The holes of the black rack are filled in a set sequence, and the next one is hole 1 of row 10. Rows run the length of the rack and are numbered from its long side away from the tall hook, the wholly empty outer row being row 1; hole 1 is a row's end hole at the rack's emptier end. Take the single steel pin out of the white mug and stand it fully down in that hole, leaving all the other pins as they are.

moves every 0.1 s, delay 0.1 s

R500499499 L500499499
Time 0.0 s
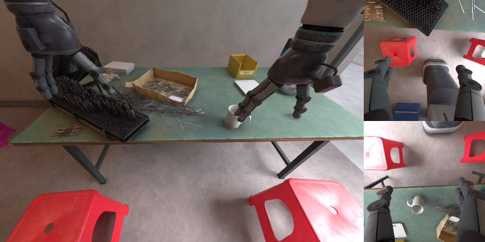C543 R559554312500600500400500496126t500425646i512574647m488574647e630517254 L440545319500600500600500504126t500575645i512426647m488426647e382510249

R501500502500499500500t500506500i500494500m500494500 L495499497
R503502507500497501500t500512500i500489500m500489500 L488498494
R505505513501495501500i500489500m500489500 L480498491
R506507517501493501500t500510499i500490499m500490499 L474498489
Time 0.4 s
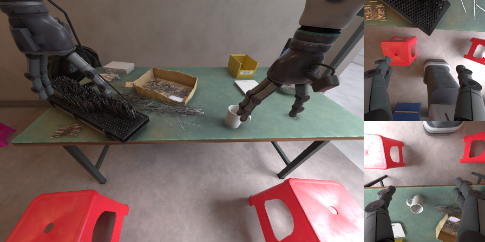C543 R559555314499600500400499493115t500433646i512566647m488566647e630518255 L437545318500600500600500504126t500575645i512426647m488426647e381511247

R508508522501491501500t500507500i500489500m500489500 L471499487
R509510525501490502500t500506500i500489500m500489500 L472499488
R511512529502489502500t500505500i500488500m500488500 L476499489
R512513532502488502500t500506500i500489500m500489500 L482498492e493503491
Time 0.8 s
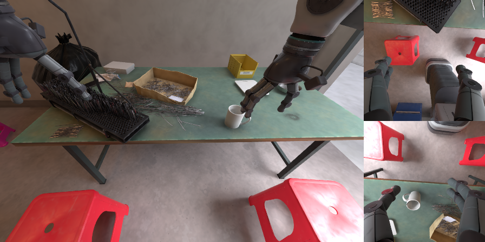C543 R563559324497600501402497480094t500442646i512553647m488553647e630521257 L426545314500600500600500504126t500575645i512426647m488426647e374515241

R513513533502487502500t500507500i500489500m500489500 L489498494
R514514534502486503500t500508500i500488500m500488500
R514514534502486503500t500509500i500488500m500488500
R513514533503487502500t500509500i500488500m500488500e488505515
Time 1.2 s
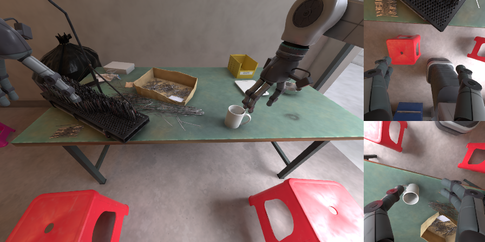C543 R568566339493600502408494462073t500450646i512540647m488540647e628524262 L422545312500600500600500504126t500575645i512426647m488426647e371516238

R512514533503487502500t500509500i500488500m500488500
R513513534503487502500t500508500i500488500m500488500
R513514534503487502500t500511500i500487500m500487500
R513514534503487502500t500512500i500488500m500488500 L500499499
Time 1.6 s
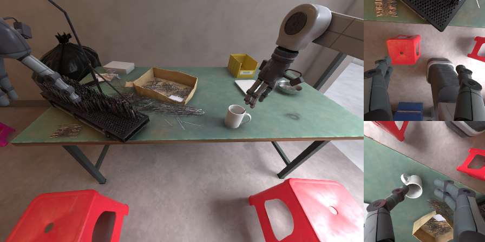C543 R572571351490599503415493447052t500459646i512528647m488528647e624527267 L422545312500600500600500504126t500575645i512426647m488426647e371516238

R512515532503487502500t500512500i500494500m500494500
R510515529503489501500t500513500i500495500m500495500
R508518524503492501500t500513500
R505519517502495501500t500505498i500494498m500494498
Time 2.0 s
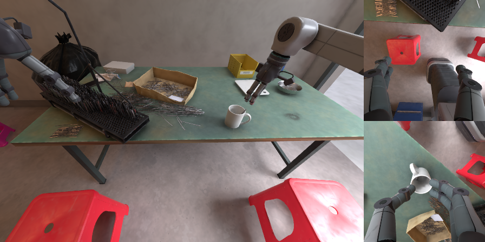C543 R578579367486599504428493431025t500475646i512517647m488517647e617531274 L422545312500600500600500504126t500575645i512426647m488426647e371516237

R503519510t500514494i500487495m500487495
R501516505t500502500i500499500m500499500
R500513501t500510497i500495498m500495498
R499509499t500496503i500507503m500507503
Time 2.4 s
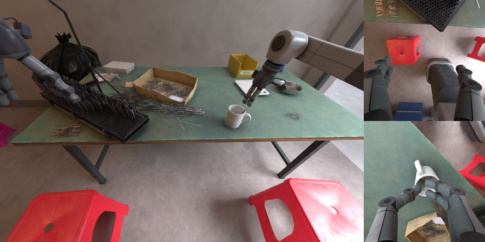C543 R579586371485599505430493429006t500485643i512509644m488509644e614535277 L422545312500600500600500504126t500575645i512426647m488426647e371516237

R500505499t500498502
R500501499i500506502m500506502
hold
Ri500501500m500501500
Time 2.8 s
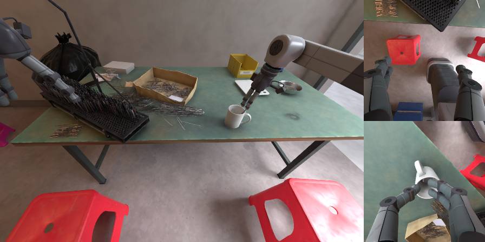C543 R578589371485599505430493429015t500483646i512515647m488515647e614537277 L422545312500600500600500504126t500575645i512426647m488426647e371516237

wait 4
R500497498 L500498498
R500497497 L501497498
hold
R501498498
hold
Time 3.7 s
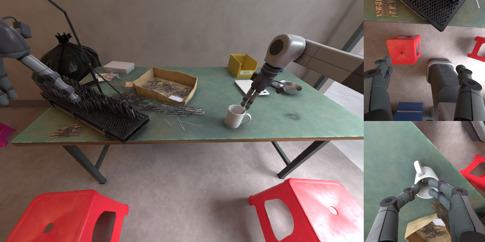C543 R578589371485599505430493429016t500483646i512516647m488516647e615536277 L422544312500600500600500504126t500575645i512426647m488426647e371516237

hold
R500503500
R500507500
R500511500
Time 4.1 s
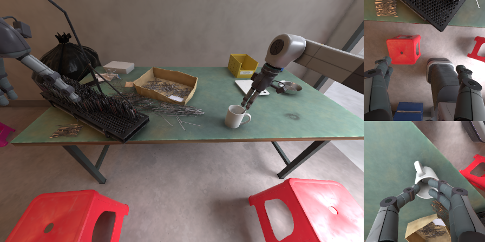C543 R579589371485599505430493429016t500483646i512516647m488516647e615537277 L422544312500600500600500504126t500575645i512426647m488426647e371516237

R500511500
R499509500
R499506499
hold
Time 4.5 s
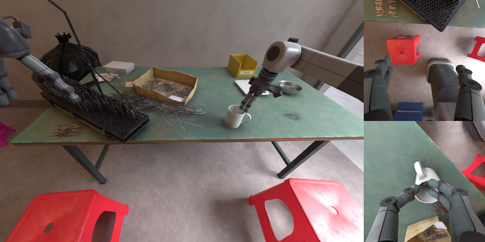C543 R578594372485599505430493429016t500483646i512516647m488516647e615539278 L422544312500600499600500504126t500575645i512426647m488426647e371516237

hold
hold
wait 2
Rt500506500i500495500m500495500
hold
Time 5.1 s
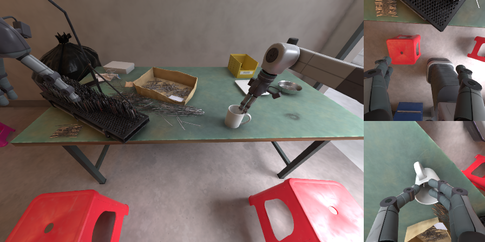C543 R578595372485599505430493429016t500483646i512516647m488516647e615539278 L422544312500600500600500504126t500575645i512426647m488426647e371516237

Ri500494500m500494500
Rt500506500i500494500m500494500
Rt500505500i500494500m500494500
Rt500506500i500494500m500494500
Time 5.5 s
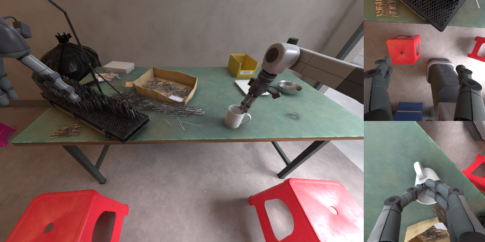C543 R578595372485599505430493429002t500490646i512509647m488509647e615539278 L422544312500600500600500504126t500575645i512426647m488426647e371516237

Rt500503499i500497499m500497499
Rt500506497i500495498m500495498
Rt500509496i500493497m500494497
Ri500493497m500494497
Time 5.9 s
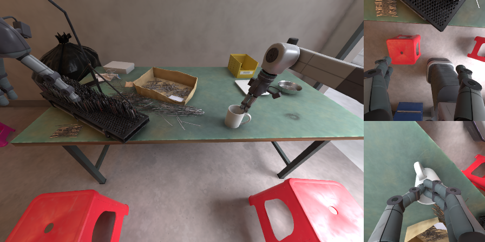C543 R578595372485599505430493429000t500494645i512506647m488505646e615539278 L422544312500600499600500504126t500575645i512426647m488426647e371516237

Rt500507497
R500495499i500493497
R500490499
R499482499
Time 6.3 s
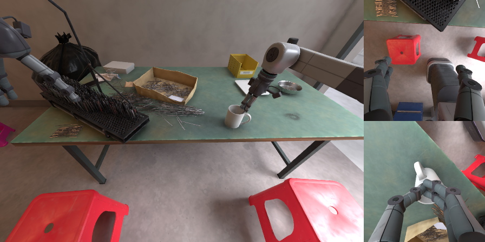C543 R578594372485599505430493429000t500496645i512505646m488504646e615539278 L422544312500600499600500504126t500575645i512426647m488426647e371516237

R499475498
R500468498
R500462498
R499460498
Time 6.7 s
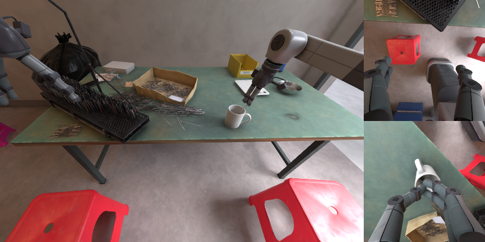C543 R578586372485599505430493429000t500496645i512505646m488504646e614536278 L422544312500600500600500504126t500575645i512426647m488426647e371516237

R497463498e485485505
R495470498
R490477498
R491487498
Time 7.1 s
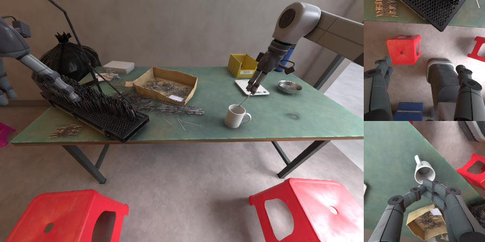C543 R577569371485599505430493429000t500496645i512505646m488504646e610529278 L422544312500600499600500504126t500575645i512426647m488426647e371516237

hold
R499498498
hold
hold
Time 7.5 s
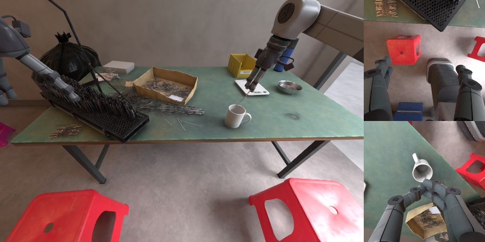C543 R575568371485599505430493429000t500496645i512505646m488504646e608528278 L422544311500600499600500504126t500575645i512426647m488426647e371516237

hold
R494498498501496499500
R487499496502491499500
R479499495504485499500
R474499494504482500500
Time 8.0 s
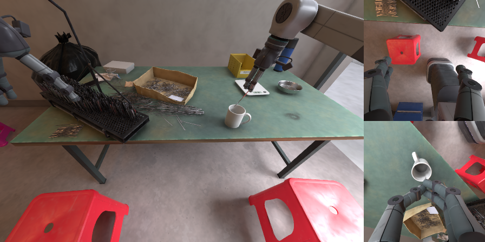C543 R572568371486599505434495425000t500496645i512505646m488504646e608527278 L422544311500600500600500504126t500575645i512426647m488426647e371516237

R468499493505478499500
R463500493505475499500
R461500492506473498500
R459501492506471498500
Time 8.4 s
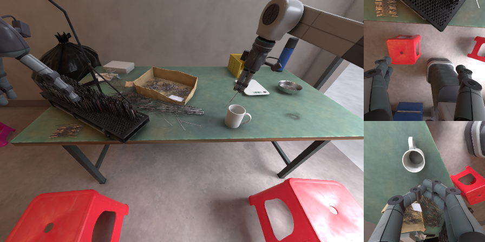C543 R561568369485599508455500411000t500496645i512505646m488504646e607527279 L422544311500600500600500504126t500575645i512426647m488426647e371516237

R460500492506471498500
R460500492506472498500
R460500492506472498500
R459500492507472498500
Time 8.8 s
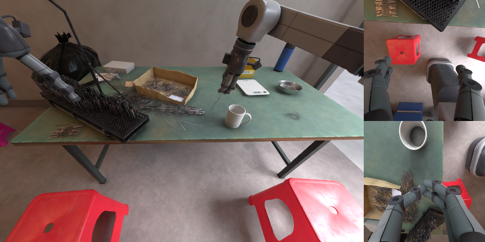C543 R543569366485598510499510400000t500496645i512505646m488504646e602527281 L422544311500600499600500504126t500575645i512426647m488426647e372516237

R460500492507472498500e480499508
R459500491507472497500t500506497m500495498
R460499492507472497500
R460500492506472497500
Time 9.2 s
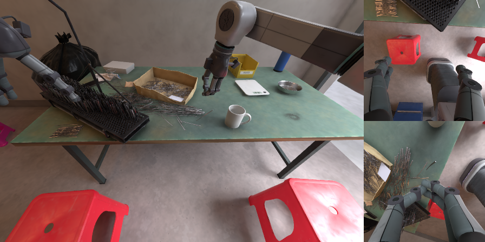C543 R526569363484598513539518410000t500497644i512502645m488504646e596526284 L422544312500600500600500504126t500575645i512426647m488426647e372516237

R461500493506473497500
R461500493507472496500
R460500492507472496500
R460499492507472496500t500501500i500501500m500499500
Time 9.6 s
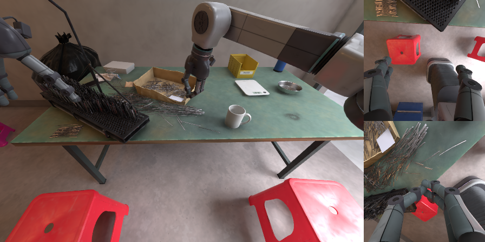C543 R509570361483597515572523434000t500497644i512502645m488504646e586527286 L422545312500600499600500504126t500575645i512426647m488426647e372516237

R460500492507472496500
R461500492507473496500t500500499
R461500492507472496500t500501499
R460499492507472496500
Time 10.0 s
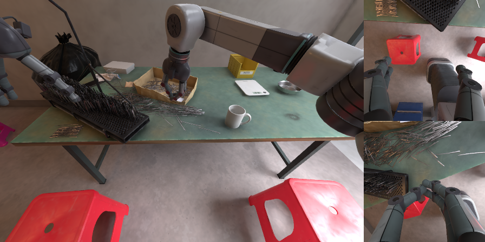C543 R492571358483597518593522470000t500496645i512504646m488505646e575527288 L422544312500600500600500504126t500575645i512426647m488426647e372516237

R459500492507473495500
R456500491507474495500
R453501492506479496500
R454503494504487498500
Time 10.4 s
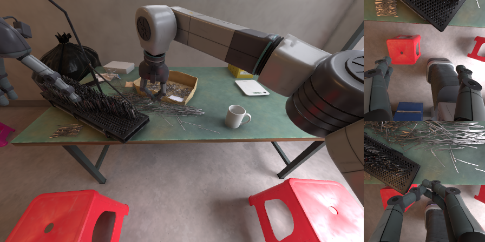C543 R474571355482596520598516510000t500496644i512504646m488505646e561528288 L422544312500600500600500504126t500575645i512426647m488426647e372516237

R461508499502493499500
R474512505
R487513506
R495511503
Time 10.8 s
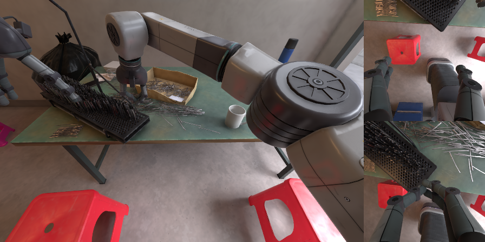C543 R458575355482596521596513523000t500496644i512504646m488504646e543531286 L422545312500600500600500504126t500575645i512426647m488426647e372516238

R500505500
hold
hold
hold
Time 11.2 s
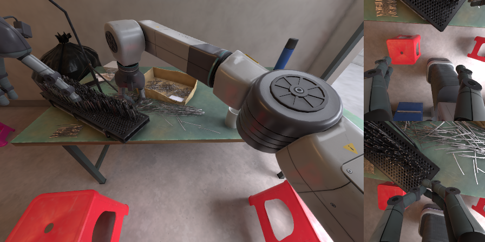C543 R456578356482596521596513523000t500496644i512504646m488504646e541533285 L422544312500600499600500504126t500575645i512426647m488426647e372516237

hold
Rt500498501i500503502m500502501
Rt500480506i500517506m500516505
Rt500459508i500540507m500541506
Rt500444503i500562501m500554502
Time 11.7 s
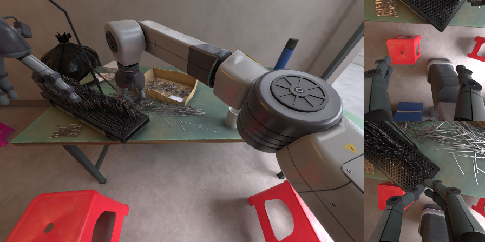C543 R456578356482596521596513523008t500487648i512512649m488512649e541533285 L422544312500600499600500504126t500575645i512426647m488426647e372516238

Rt500452498i500553496m500547498
Rt500468495i500535494
Rt500481495i500517495m500521495
hold
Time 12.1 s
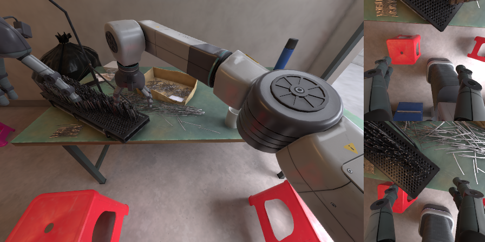C543 R456578356482596521596513523116t500432649i512569648m488563650e541533285 L422544312500600500600500504126t500575645i512426647m488426647e372516238

Rt500494497
R504500499499503501500t500503499i500495500m500496499
R510501498498506501500t500510499i500489499m500489499
R518503498497511501500t500512499
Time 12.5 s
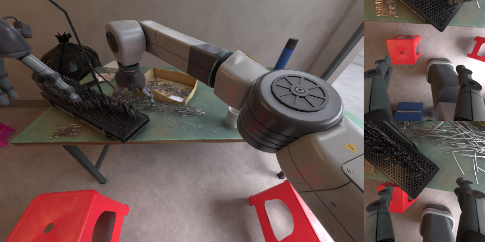C543 R457578356482596521597514520125t500428646i512570647m488569647e541533286 L422544312500600500600500504126t500575645i512426647m488426647e372516238

R524505498496515502500t500510499i500490499m500490499
R529507499495519502500t500508500i500489500m500489500
R534508500494523502500t500506500i500488500m500488500e524500505
R538509500493526502500t500506500i500488500m500487500
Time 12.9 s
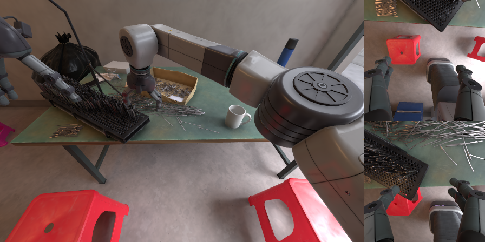C543 R465581356483597519599517501101t500440645i512559647m488557646e550533288 L422544312500600500600500504126t500575645i512426647m488426647e372516238

R540509500493527503500t500506500i500488498m500488496
R540510499493527502500t500507500i500488493m500488491
R541510500493528502500t500508500i500487488m500487486
R539509499493528501500t500509499i500487486m500488488
